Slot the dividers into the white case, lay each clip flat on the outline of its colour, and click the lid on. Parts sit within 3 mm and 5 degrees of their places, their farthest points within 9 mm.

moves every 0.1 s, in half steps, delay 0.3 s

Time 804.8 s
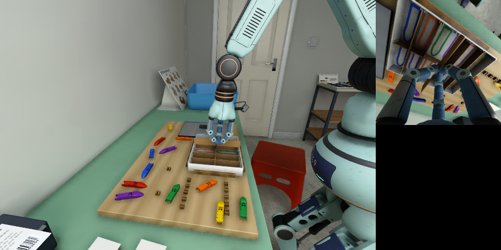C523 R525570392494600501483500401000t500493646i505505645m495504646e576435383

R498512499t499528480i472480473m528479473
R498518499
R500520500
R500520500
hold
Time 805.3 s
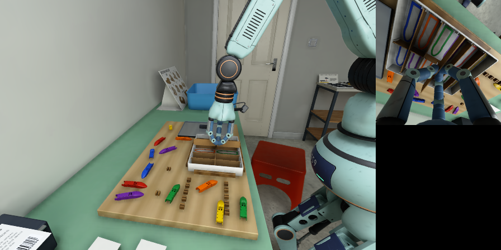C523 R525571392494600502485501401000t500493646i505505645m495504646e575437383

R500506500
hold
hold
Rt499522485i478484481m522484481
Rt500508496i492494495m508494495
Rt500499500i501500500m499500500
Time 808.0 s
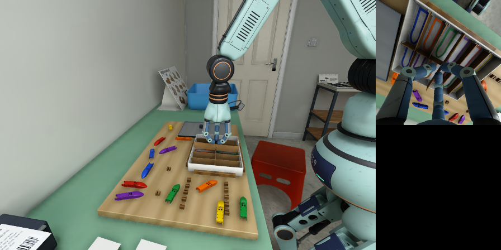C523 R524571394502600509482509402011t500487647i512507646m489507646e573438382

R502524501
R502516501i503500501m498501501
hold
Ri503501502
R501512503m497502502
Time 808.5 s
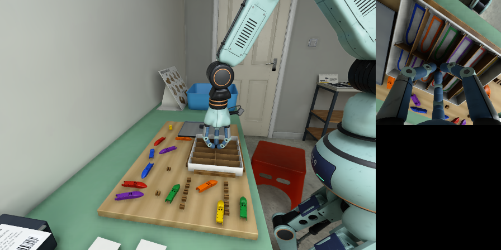C523 R524575394502600509482509402010t500487647i511506645m489506645e569440382

R501508503500500500500i503502503m497502503
R500492500500502500500m497503503
R498472495500510500500
R492466480501534503500m499501501
R488476468501560504500i499499499m501499499
R486486466500574506500
R488492468498578506500
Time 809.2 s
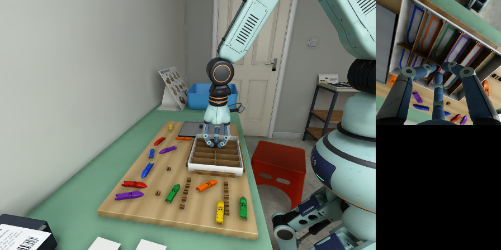C523 R523571392502600509471509405014t500487647i514508648m486508648e572438381

R488494468498578506500
R488496468498578506500
R488498468500578506500
R489500471500578506500
R489500471498578506500
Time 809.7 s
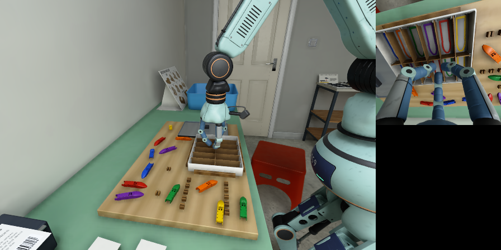C523 R520568383502600507415505447012t500486647i512507647m488507647e572438377

R487500470498580506500
R488500468499580504500
R490500469499578504500
R487500470498578506500
R487500470498578506500
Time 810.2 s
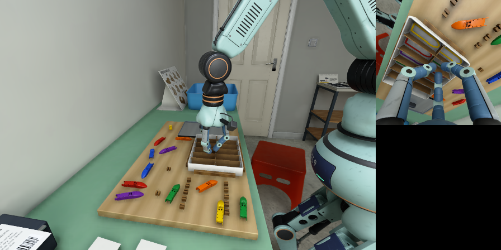C523 R516568375502600506402501519012t500486647i512507647m488507647e571439374

R489502471499578504500
R490502469499578504500
R487502470499578504500
R487502470497578503500
R489504471497578501500
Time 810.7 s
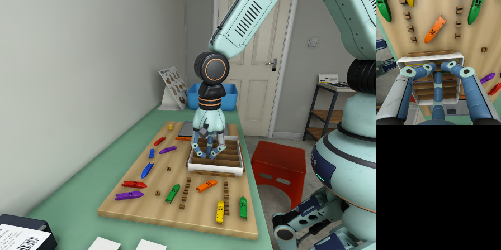C523 R513568366501600504440497580012t500486647i512507647m488507647e569440371

R490506469499578502500
R490508469499576502500
R487508470499578504500
R488510473499578504500
R489512471497578501500
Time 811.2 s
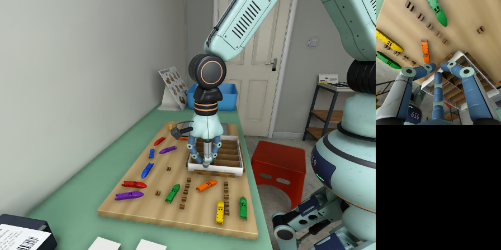C523 R510569358501600503509497600012t500486647i512507647m488507647e566443367

R488516473497576501500
R490522473497574501500
R490528473499556502500
R491532476500534500500
R494522485500516500500
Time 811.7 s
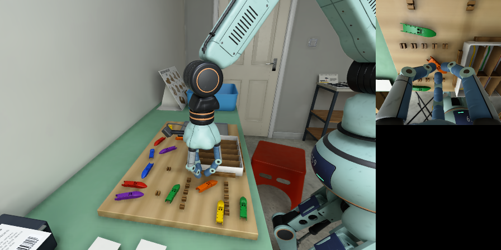C523 R507573351501600501568499573012t500486647i512507647m488507647e563446365

hold
hold
hold
Rt500509498i504503500m496502500
Rt500516491
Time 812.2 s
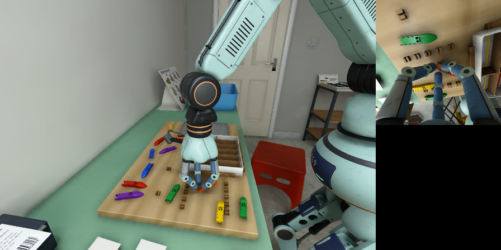C523 R505578347501600501583499556012t500486647i512507647m488507647e560450362

Rt500516490m496502499
Rt500515489i504502499m496503499
Rt500514488i505502500m495503500
Rt500513488i505503500m495503501
Rt500512487
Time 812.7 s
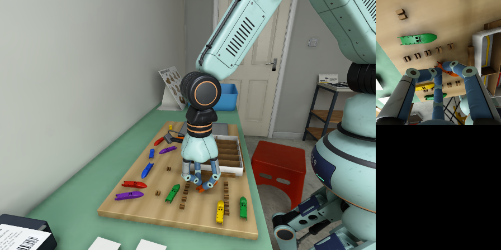C523 R505578347500600501583499556010t500502638i516509647m484509646e560450362

Rt500511487m498501500
Rt500509485
Rt500506493
Rt500502496
Rt500500498
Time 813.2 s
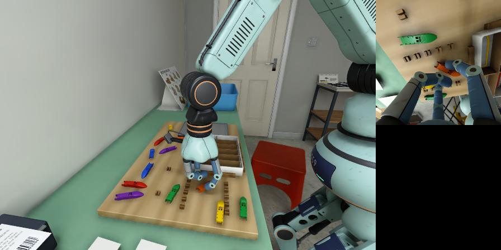C523 R505578347500600501583499556032t500523617i521512647m479512647e560450362

Rt500500498
R500508500t500500498
R499516497498500499500t500501497
R499516497
R500512500t500501497
R502508501t500500497
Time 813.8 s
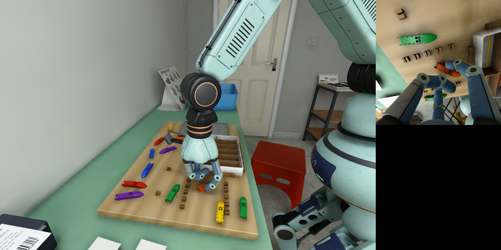C523 R505579347501600501583499556034t500525611i521512647m479512646e560451362

Rt500500497
R500500500t500500497
Rt500501497
Rt500501497i496498501m504498501
hold
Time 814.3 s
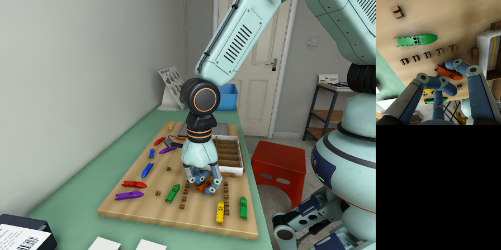C523 R505581347501600500583499556034t500526606i521512647m479512646e558452362

Rt500501500i496497501m504498501
Ri496497501m504498501
Rt500500502i496497500m504498500
Rt500500502i496498500m504497500
Ri495497500m504497500
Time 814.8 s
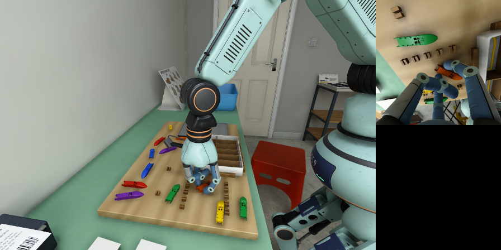C523 R505581347501600500583499556029t500527604i517510648m483510648e558452362

Ri495497500m504497500
Ri495498500m504498500
Ri493498499m505499500
Ri493498498m506500499
Rm507500499
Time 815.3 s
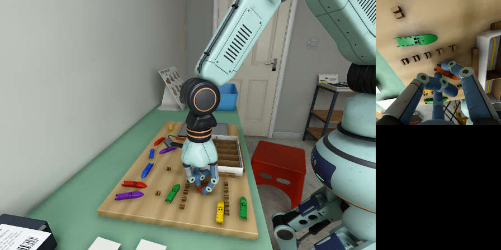C523 R505581347501600500583499556023t500527606i514507649m486507649e558452362

hold
R500498500
R500482500500498500500
R501460503500494500500
R504438508499478497500
R509428516496456492500
R516434529496440488500
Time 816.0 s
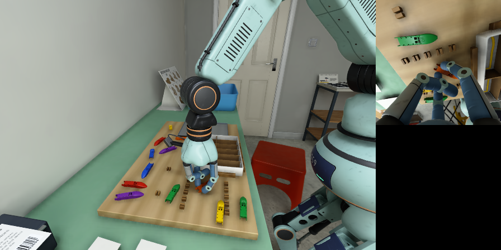C523 R505578347501600500582499557023t500527606i513506650m486508650e560450362

R522448539494434487500
R529464550492430487500
R534478556490430486500
R533488558487428487500
R535496558487428489500
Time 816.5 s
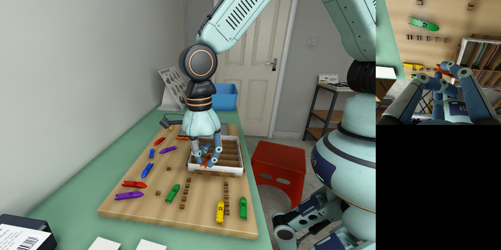C523 R510562354510600498546497589023t500527606i513506650m486508650e568442368

R537498559485428488500
R536500561483430488500
R534500560481432487500
R536502561479430488500
R538502562476430490500
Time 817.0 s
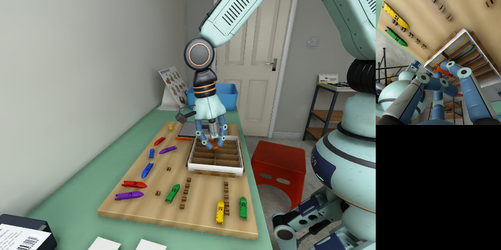C523 R520559370523597496481509598023t500527606i513506650m486508650e569440376

R537502559476432490500
R534502560474432491500
R536506561472434490500
R538510562472438490500
R536516561474444491500
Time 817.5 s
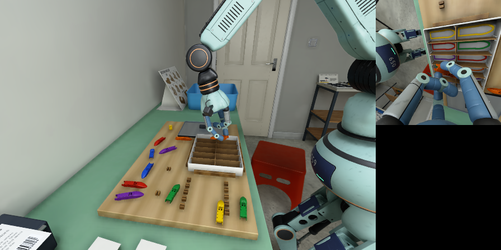C523 R531559387536593494429532563023t500527606i513506650m486508650e569441383

R530520548483464494500
R520520534492484497500
R511514517498494499500
hold
R500500500
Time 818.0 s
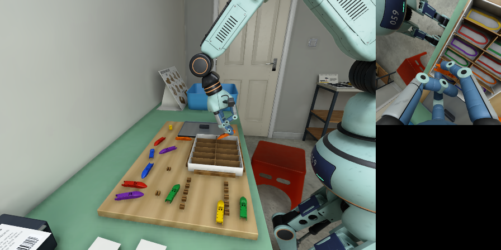C523 R540563402546589492413546517023t500527606i513506650m486508650e567444391

hold
R500502500502502501500
R500520500505510498500
R498538499508516496500
R498538499505512498500
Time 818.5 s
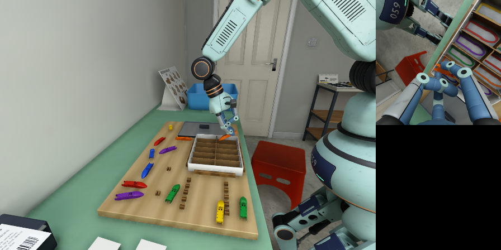C523 R541564403546589492413547515023t500527606i513506650m486508650e567444391

R500528500
R502516501
R500506500
hold
hold
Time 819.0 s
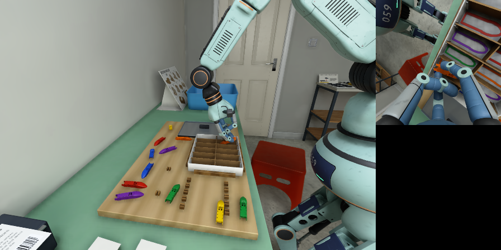C523 R541572403547588492415547524023t500527606i513506650m486508650e562449392

Ri504502500m496502500
Rm495503500
hold
Ri504503500m496502500
Ri504503499m496503499
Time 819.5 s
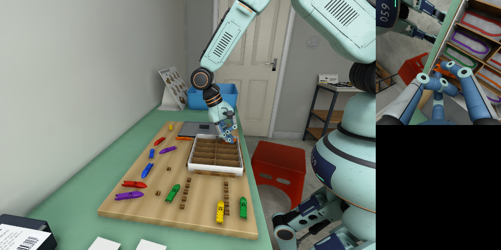C523 R541572403547588492415547524025t500527606i514506649m485509650e562450392

Ri504503499m496503499
Ri504503499m496503499
Ri503503499m498501499
Ri502502499m499500499
Ri500501499m500500499
